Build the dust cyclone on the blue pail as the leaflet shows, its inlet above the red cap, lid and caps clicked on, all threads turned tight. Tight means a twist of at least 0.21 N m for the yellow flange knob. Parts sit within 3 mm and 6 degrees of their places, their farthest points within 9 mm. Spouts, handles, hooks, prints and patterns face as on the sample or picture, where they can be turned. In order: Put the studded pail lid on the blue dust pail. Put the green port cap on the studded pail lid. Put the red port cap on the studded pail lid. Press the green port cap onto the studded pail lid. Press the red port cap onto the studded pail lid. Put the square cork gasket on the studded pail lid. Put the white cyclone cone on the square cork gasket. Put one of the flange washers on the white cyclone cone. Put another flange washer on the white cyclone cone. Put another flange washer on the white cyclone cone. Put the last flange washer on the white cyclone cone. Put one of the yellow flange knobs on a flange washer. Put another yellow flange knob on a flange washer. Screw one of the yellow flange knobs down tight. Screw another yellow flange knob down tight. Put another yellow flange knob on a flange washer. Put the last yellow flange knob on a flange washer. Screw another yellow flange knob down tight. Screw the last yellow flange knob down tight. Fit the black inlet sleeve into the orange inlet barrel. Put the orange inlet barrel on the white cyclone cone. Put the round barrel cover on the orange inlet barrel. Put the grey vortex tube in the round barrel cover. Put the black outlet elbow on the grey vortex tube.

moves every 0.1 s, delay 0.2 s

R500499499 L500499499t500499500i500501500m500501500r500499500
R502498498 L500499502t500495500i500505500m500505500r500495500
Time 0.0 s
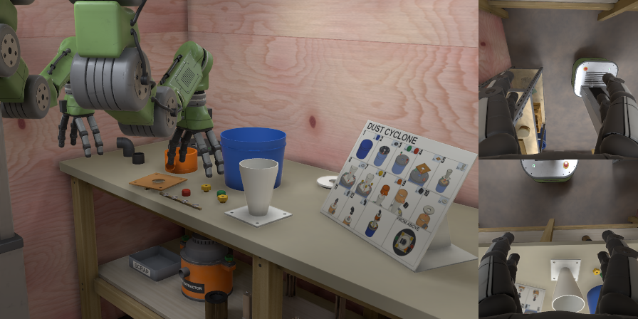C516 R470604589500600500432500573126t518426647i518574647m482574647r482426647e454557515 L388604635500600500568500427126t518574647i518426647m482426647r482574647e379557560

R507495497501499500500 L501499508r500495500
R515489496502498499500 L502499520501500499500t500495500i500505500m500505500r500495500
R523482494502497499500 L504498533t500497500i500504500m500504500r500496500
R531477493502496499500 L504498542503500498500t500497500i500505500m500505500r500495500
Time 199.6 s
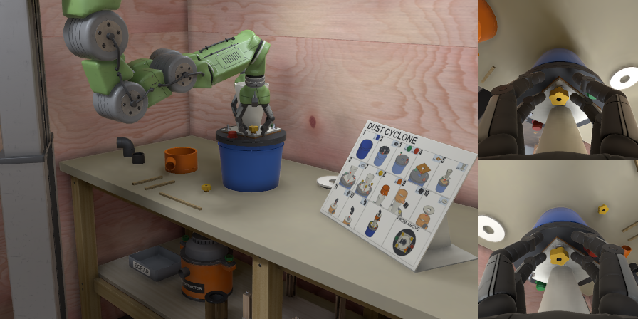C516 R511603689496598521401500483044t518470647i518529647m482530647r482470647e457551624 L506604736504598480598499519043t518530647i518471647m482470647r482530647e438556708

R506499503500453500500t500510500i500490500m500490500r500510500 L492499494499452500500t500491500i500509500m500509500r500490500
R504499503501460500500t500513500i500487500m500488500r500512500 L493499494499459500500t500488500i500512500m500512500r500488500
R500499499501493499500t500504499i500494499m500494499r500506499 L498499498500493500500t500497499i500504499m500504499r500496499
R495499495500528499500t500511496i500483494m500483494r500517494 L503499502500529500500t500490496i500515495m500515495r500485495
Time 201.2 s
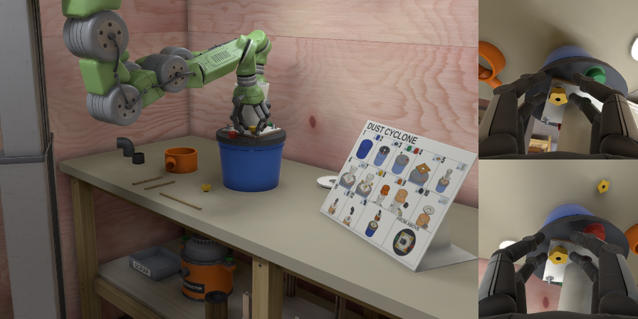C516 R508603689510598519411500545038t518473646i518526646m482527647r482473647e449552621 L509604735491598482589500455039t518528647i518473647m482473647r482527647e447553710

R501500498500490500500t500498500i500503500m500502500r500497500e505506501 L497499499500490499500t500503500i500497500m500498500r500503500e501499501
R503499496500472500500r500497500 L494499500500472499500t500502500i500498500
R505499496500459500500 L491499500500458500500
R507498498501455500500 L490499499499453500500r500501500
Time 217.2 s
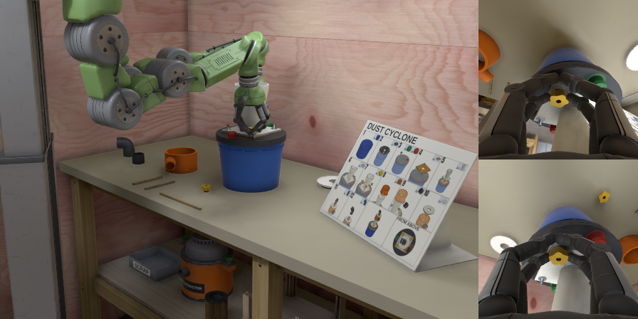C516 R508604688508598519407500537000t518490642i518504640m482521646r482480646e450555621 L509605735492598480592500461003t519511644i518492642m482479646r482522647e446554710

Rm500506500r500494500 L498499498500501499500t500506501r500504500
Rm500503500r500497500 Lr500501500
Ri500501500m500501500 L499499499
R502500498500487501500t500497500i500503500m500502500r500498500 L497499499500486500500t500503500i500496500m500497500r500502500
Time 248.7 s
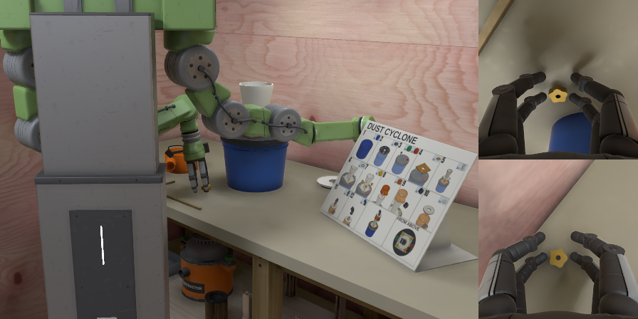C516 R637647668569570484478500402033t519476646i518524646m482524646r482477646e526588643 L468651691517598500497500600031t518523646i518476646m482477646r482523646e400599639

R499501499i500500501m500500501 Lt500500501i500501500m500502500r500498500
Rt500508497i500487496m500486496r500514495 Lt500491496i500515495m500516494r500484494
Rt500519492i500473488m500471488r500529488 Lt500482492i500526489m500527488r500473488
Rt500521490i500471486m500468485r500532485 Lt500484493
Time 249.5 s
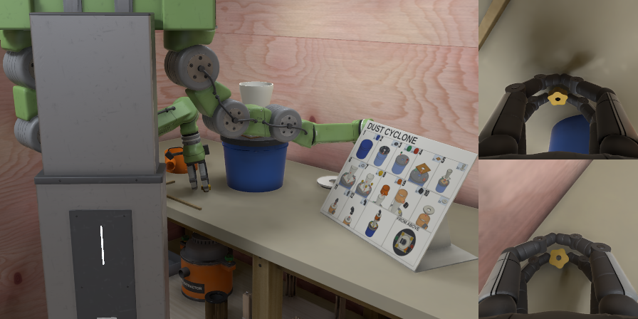C516 R637648668569571484478500402000t519491642i518504640m482521646r482479646e526589643 L468652691518598500497500600000t518510642i518495641m482479646r482521646e399599639

Rt500496502r500504500 Lm500504501r500496501
Rm500496500r500505499 Lt500502501i500497501
Rm500495499r500506499 L499500499i500497501m500505500r500495500
Li500497501m500506499r500495499
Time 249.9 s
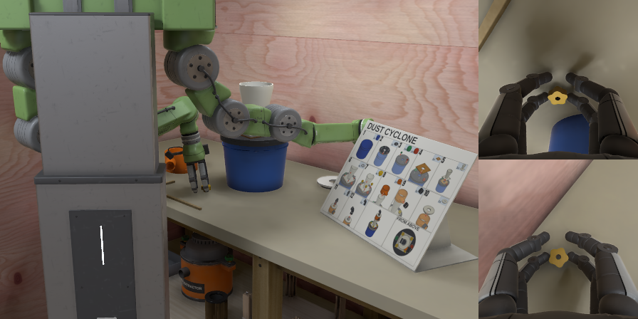C516 R637647668569570484478500402022t519480647i518519646m482522647r482478648e526589643 L468651691518598501497500600019t518518646i518483646m482478648r482522647e399599639

Rm500494499r500506499 Lm500506498
Rm500493499r500507498 Lr500494498
Lm500507497
R499498499m500492498r500508498 L499499499r500493498
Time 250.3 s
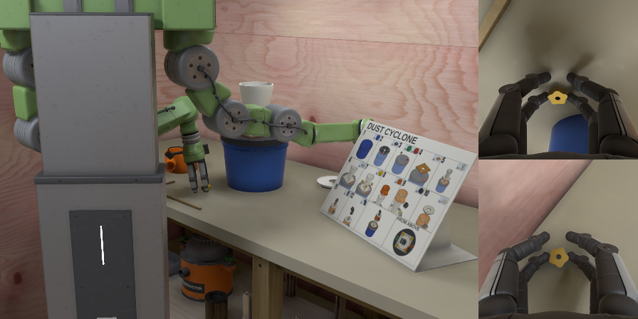C516 R637647668569570484478500402022t519481647i518519646m482522648r482478648e526589643 L467651691518598500497500600022t518519647i518481646m482478648r482521648e399599639

R499494499 L499495499m500508498r500493498
R499488499m500492497r500509497 L500489499m500508498
R499481499m500491497 L500482499i500501500r500492497
R497478501m500491497 L496475501i500501500m500509497r500491497
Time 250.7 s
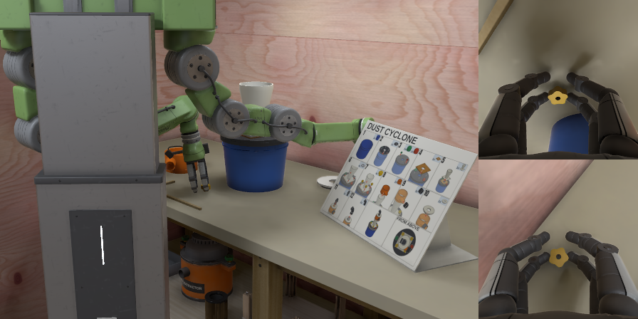C516 R638645668569570484478500402022t519481647i518519646m482521648r482478648e526588643 L468649691517598500497500600023t518519647i518480647m482479647r482521648e400598639

R493476505500500501500r500510497 L489466504
R488474512500499503500m500490496r500510496 L480461509m500510497r500491497
R482470520500498505500 L470463515
R477465525500498506500r500511496 L463468518r500490497
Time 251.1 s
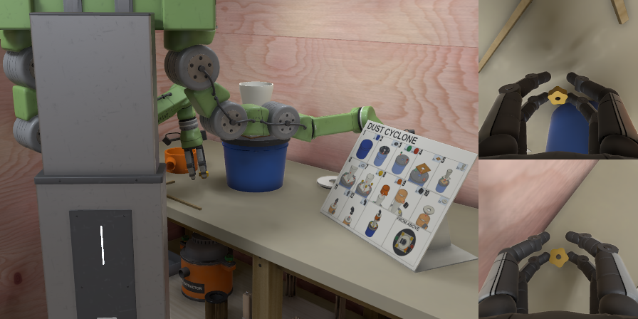C516 R635636671568572485479499402022t519481647i518519646m482521647r482479647e524586644 L463636693518598501497500600022t518519647i518481647m482479647r482521647e398592640

R473463527500497505500m500489496 L460470520m500511497
R471463527499497503500r500512496 L460473520m500511496r500489496
R471463527498497500500 L463476518
R472464527497498498500m500488497r500513496 L469481514m500512496
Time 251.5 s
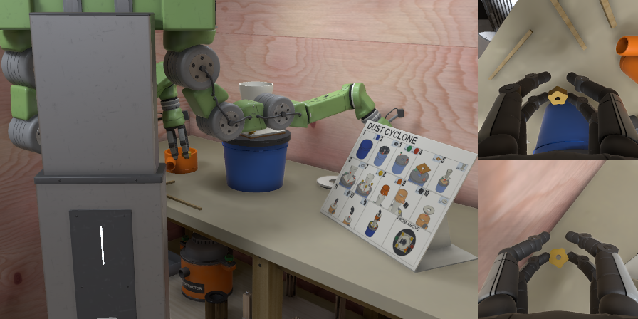C516 R624621682564576487483498401022t519481647i518519646m482521647r482479647e519580648 L447623702518598501497500600022t518519647i518481647m482479647r482521647e392586643

R474467524496499496500 L479487510r500488496
R478473520496499496500 L488492505m500512496
R485482514498500497500r500514496 L495496501
R492488508499500498500m500487496 Lm500513496r500487496
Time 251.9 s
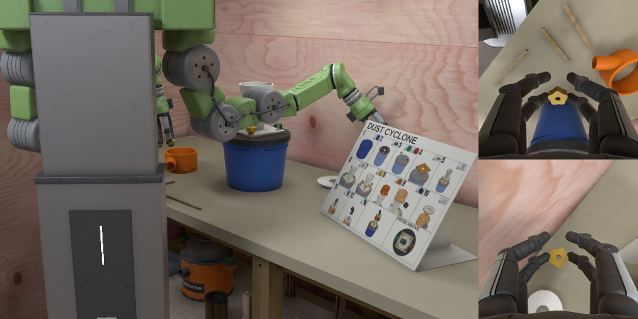C516 R614608692567573486486494401022t519481647i518519646m482521647r482479647e514578652 L438617707518598500498500600022t518519647i518481647m482479647r482521647e389583645

R496495502r500514495 L499499499
R498498499m500486496r500515495
Lm500514496r500486496
Rm500485496 Lm500514495r500486495
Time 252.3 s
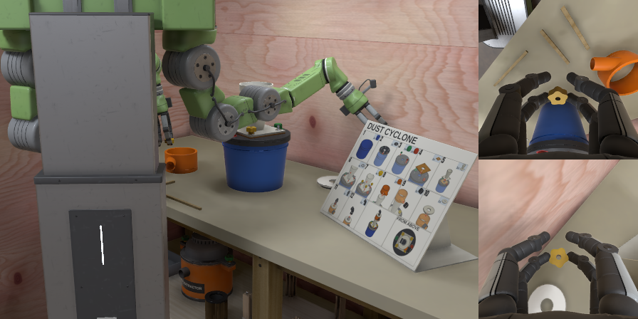C516 R611604695569571485486492401022t519481647i518519646m482521647r482479647e512577654 L437616707517598500497500600022t518519647i518481647m482479647r482521647e389582645

R499497499m500485495 L499498499
R499492499r500516495e501492501 L499493499m500515495r500485495e501495501
R499484499m500484495e501484501 L499484499e501487501
R499476499e501479501 L499477498e501479501
R499474498m500484494r500517494e501477501 L499474498r500484495e501476501
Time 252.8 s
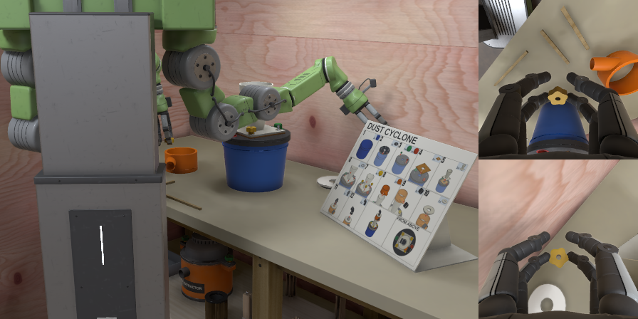C516 R611602696569571485486492401022t519481647i518519646m482521647r482479647e512573654 L437614707517598500497500600022t518519647i518481647m482479647r482521647e389579645

R499475498m500483494e501477501 L499476499m500516495e501477501
R499476499e501477501 L499477499e501478501
R499478499r500518494e500478501 L499479499r500483495e501479501
R499483499m500483494e500481500 L499482499m500517494r500483494e500482501
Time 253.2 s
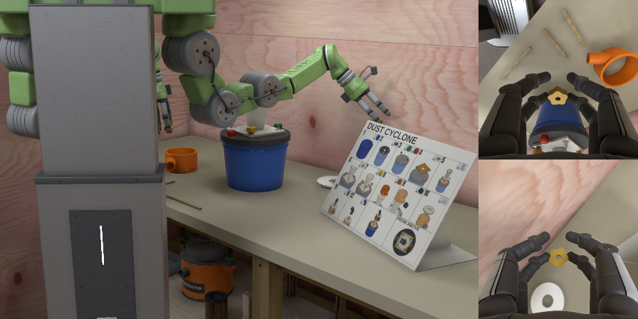C516 R612593695569571485486492401022t519481647i518519646m482521647r482479647e512566655 L437605707518598501498500600022t518519647i518481647m482479647r482521647e389571645

R499490499e500487500 L499490499e500489500
Rm500482494 Lr500483494
Rr500519493 Lm500518494
Rm500482493 Lr500482494
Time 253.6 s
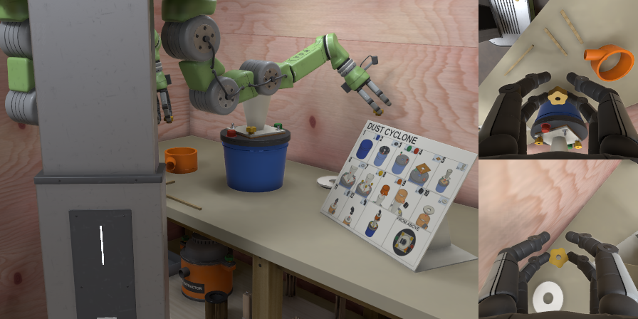C516 R612586696569571485486492401022t519481647i518519646m482521647r482479647e512558654 L437598707517598500497500600022t518519647i518481647m482479647r482521647e389564645

hold
Rm500481493r500520493
Lm500519493r500481493
B500500499
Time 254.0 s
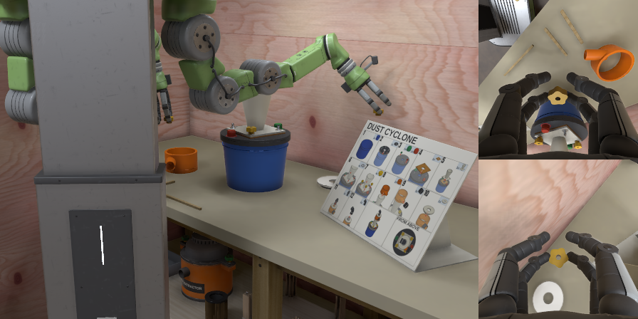C516 R612586696569571485486492401022t519481647i518519646m482520647r482479647e512558654 L437598707517598500497500600022t518519647i518481647m482479647r482521647e389564645

Rm500481493r500521492 B499499497
B498497494
R499499498m500480493 Lm500520493 B496495492
Rr500522492 Lr500480493 B496495489
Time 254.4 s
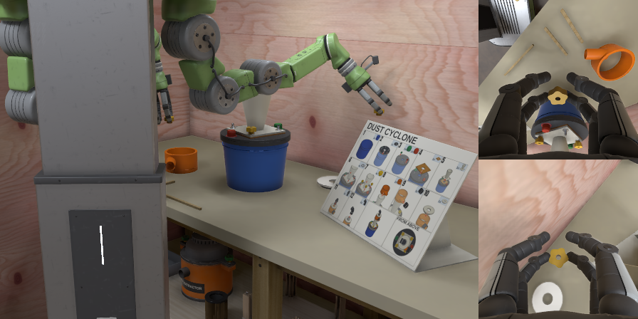C516 R613586694569571484485492401022t519481647i518519646m482520647r482479647e513558653 L439598707518598500498500600022t518519647i518481647m482479647r482521647e390564645

B495494487
Lm500520492r500480492 B494493485
Rm500479492r500522491 Lm500521492 B494492485
Rr500523491 Lr500479492 B494492484
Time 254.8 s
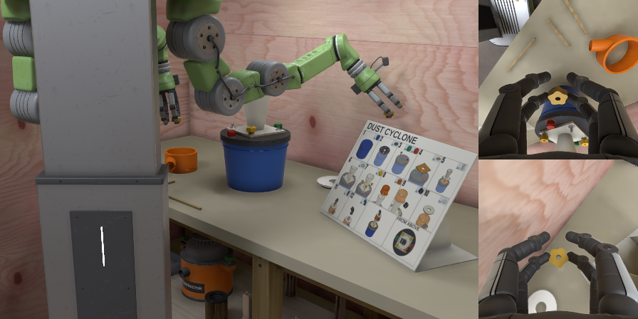C516 R619586684568571481481492402022t519481647i518519646m482521647r482479647e518558647 L446598704517598500502500600022t518519647i518481647m482479647r482521647e395564644

B494492483
B494493483
Lm500522492 B494493484
Rm500478492 Lr500478492 B494493486
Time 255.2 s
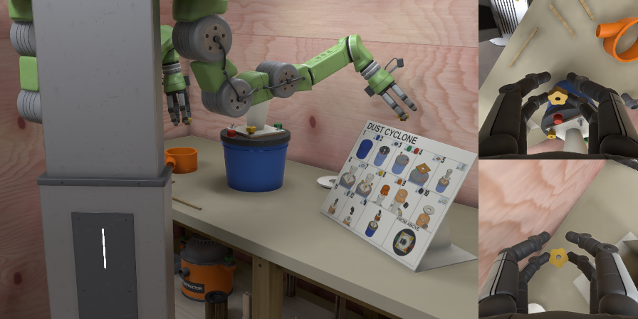C516 R627586671567571478476492403022t519481647i518519646m482521647r482479647e524558640 L455598699517598499507500600022t518519647i518481647m482479647r482520647e401564642

Rr500524491 B495494488
Rm500478491r500524490 Lm500522491r500478491 B496495489
B497496491
Rm500477491 Lm500523491 B498497494
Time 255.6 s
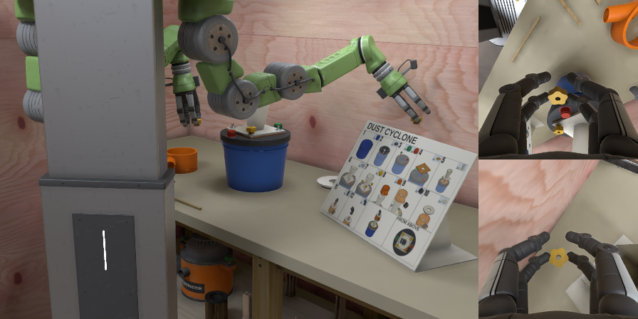C516 R633586660566571475472492404022t519481647i518519646m482521647r482480647e529558633 L462598696517598498511500599022t518519647i518481647m482480647r482520647e405564641

Rr500525490 Lr500477491
B497497494
B492491480
Rm500476491 B486483463
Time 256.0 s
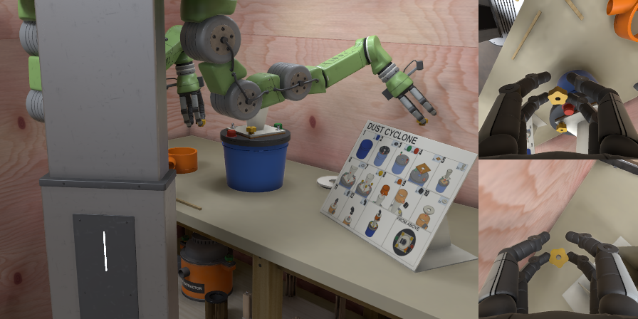C516 R635586657566571474471492405022t519481647i518519646m482521647r482480647e530558631 L464598695517598498513500599022t518519647i518481647m482480647r482520647e407564640

Rr500525489 Lm500524491 B481477452
Rm500476490 Lm500524490r500476490 B480476451
Rr500526489 B484481461
B492490478
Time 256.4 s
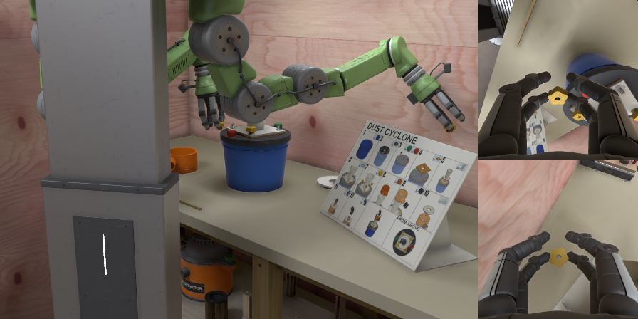C516 R651586620562571466459492409022t519481647i518519646m482521647r482480647e543558609 L486598680517598496525500597022t518519647i518481647m482480647r482520647e422564634

Rm500475490
Lm500525490
Lr500475490
Rr500527489
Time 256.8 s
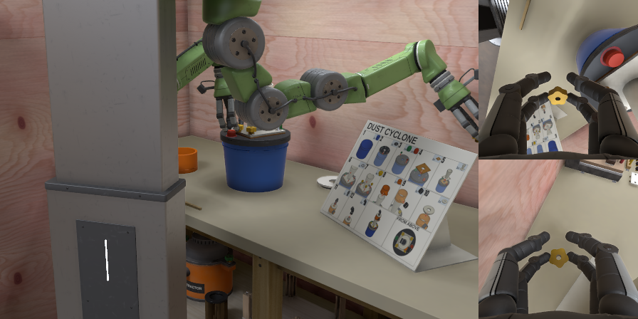C516 R654586609561571464456493411022t519481647i518519646m482521647r482480647e546558602 L493598675516599495529500596022t518519647i518481647m482480647r482520647e427564632

Rm500474489r500527488
hold
Lm500526489r500475489
R496497502500500499500 Lr500474489
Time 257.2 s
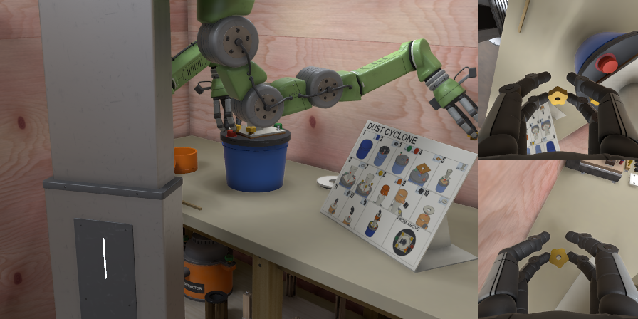C516 R654586609560571464455492411022t519481647i518519646m482520647r482480647e546558602 L492598675516599495529500596022t518519647i518481647m482480647r482520647e427564632

hold
R497498501m500473489
Rr500528488
Lm500527489
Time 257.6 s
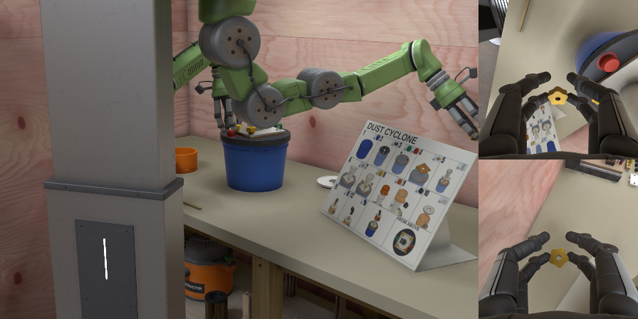C516 R653586611561570464455493411022t519481647i518519646m482520647r482480647e546558602 L492598676517598495529500596022t518519647i518481647m482480647r482520647e426564632

Rm500473488
Lr500473489
Rm500472488r500528487
Lm500527488r500473488
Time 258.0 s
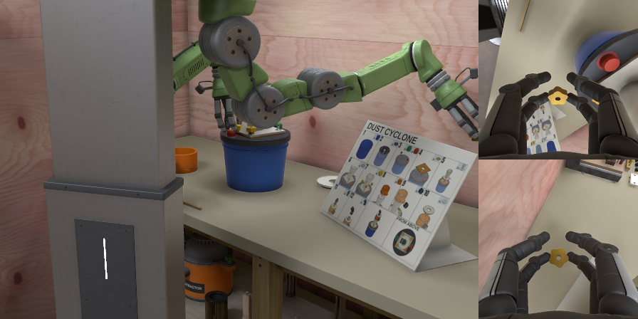C516 R654586610561571464455493411022t519481647i518519646m482520647r482480647e546558602 L492598675517598495529500596022t518519647i518481647m482480647r482520647e427564632

Rr500529487
hold
Lm500528488r500472488
R498498500500499501500m500471488 L499498500
R496498505499497503500 L498497504500498500500
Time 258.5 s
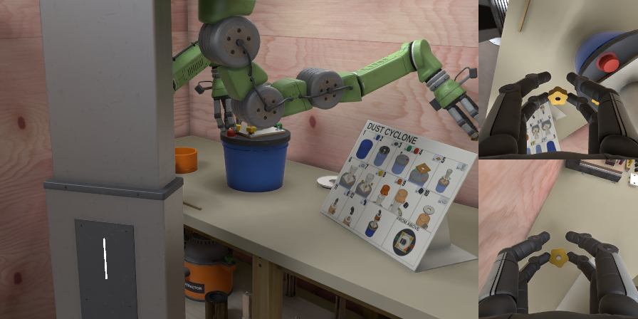C516 R654586610561570464455493411022t519481647i518519646m482520647r482480647e546558602 L492598676517598495529500596022t518519647i518481647m482480647r482520647e426564632

R493498512497494506500m500471487 L496496512500496501500
R489499522495489511500r500530486 L493496523500493501500
R484498531494483515500 L492497533499490501500
R477498539493478519500e503485515 L492498541499487501500m500529487r500471487
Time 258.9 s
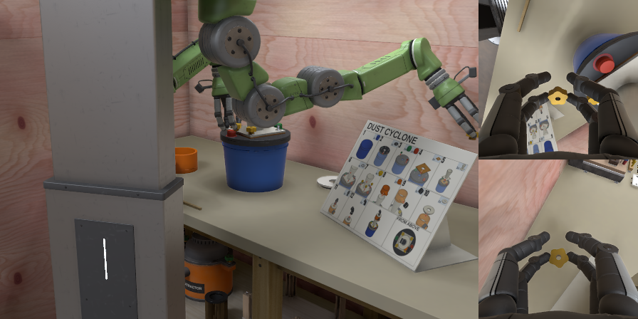C516 R652586614558574465462487408022t519481647i518519646m482520647r482480647e547555604 L491597679516599496525500597022t518519647i518481647m482480647r482520647e428562635

R473498543492475521500m500470487e505485518 L492498545500486502500
R471498544492472522500e506486519 L494499547501486501500e506494516
R469498544494470523500e506486519 L496499545502486501500e510493528
R467498542495469522500r500531486 L497500539502487501500
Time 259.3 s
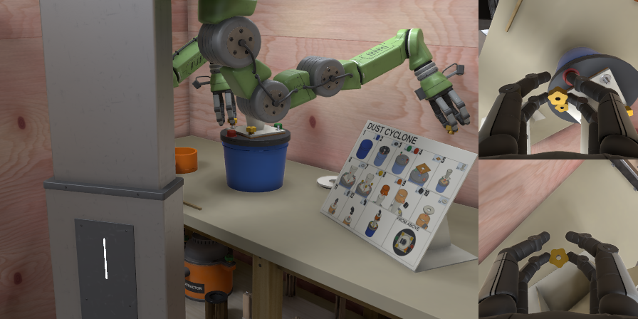C516 R642586632546585474501470404022t519481647i518519646m482520647r482480647e548549611 L489596698514599497506502600022t518519647i518481647m482480647r482520647e431558646

R466498540496468521500 L499500531502490501500
R464497539498467520500m500470486 L500501519503494501500r500470487
R462498539499466520500m500469486 L499502510503496500500
R461499538501466519500 Lm500530487
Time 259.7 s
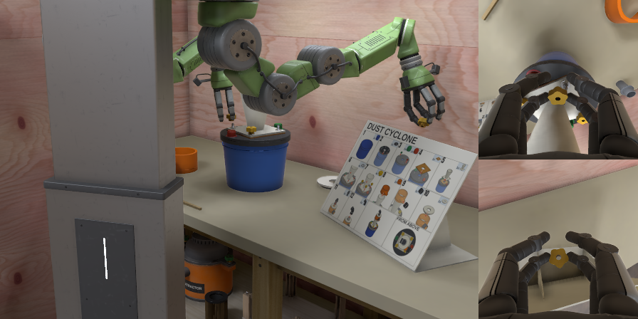C516 R630586649529594483547470417022t519481647i518519646m482520647r482480647e549544617 L488597713513599500490501600022t518519647i518481647m482480647r482520647e434555654

R460499537502466519500r500531485 Lm500530486r500470486
R460499535504465518500
R460499534506465517500r500532485
R458500534508466517500
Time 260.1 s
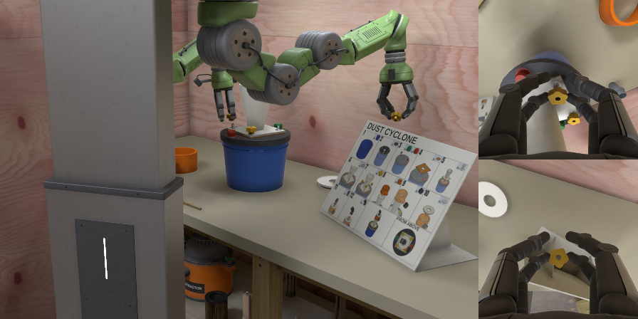C516 R611586668505600493591493458022t519481647i518519646m482520647r482480647e548534624 L488598716512599503487499599022t518519647i518481647m482480647r482520647e434556655

R456500532509466516500m500468485 Lm500531486r500469486
R455500530511466515500
R455499529513466514500
R453500528514467514500
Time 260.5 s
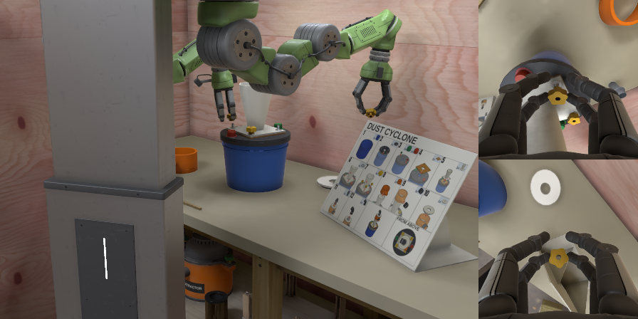C516 R596586681485599501599515503022t519481647i518519646m482520647r482480647e547532629 L488598716512599503487499599022t518519647i518481647m482480647r482520647e434556655

R452500526515468514500 Lm500531485
R451500524517469514500
R450501521519470513500r500533485
R448502519519472512500r500533484 Lm500532485r500468485
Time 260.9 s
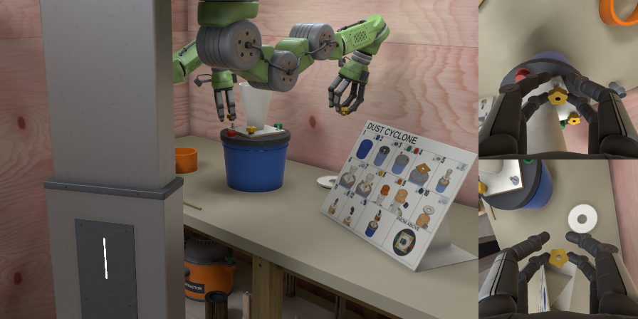C516 R573586696461592508576528559022t519481647i518519646m482520647r482480647e544532635 L488598716512599503487499599022t518519647i518481647m482480647r482520647e434556655

R448502517520474512500m500467484
R447503513520476512500
R448506509518479510500
R453509506514484508500
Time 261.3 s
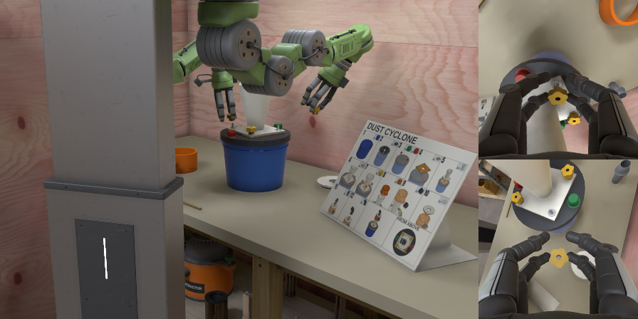C516 R551587705441580512540516590022t519481647i518519646m482520647r482480647e538539637 L488598716512599503487499599022t518519647i518481647m482480647r482520647e434556655

R461510503510489506500
R474509501505494504500r500534484
R484508500502498502500m500466484
R488505500 Lr500467485
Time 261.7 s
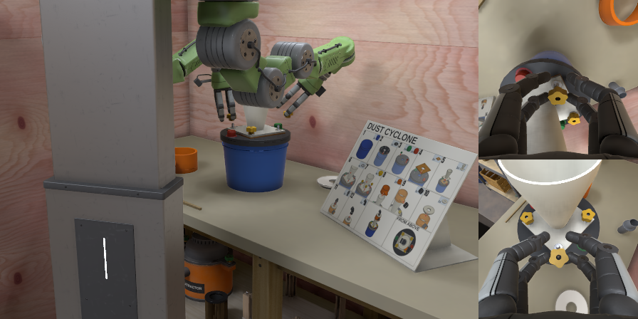C516 R533591708431571513518501598022t519481647i518519646m482520647r482480647e531547636 L488598716512599503487499599022t518519647i518481647m482480647r482520647e434556655

R490504500r500534483 Lm500533484r500467484
R492502500m500466483
R494501500
hold
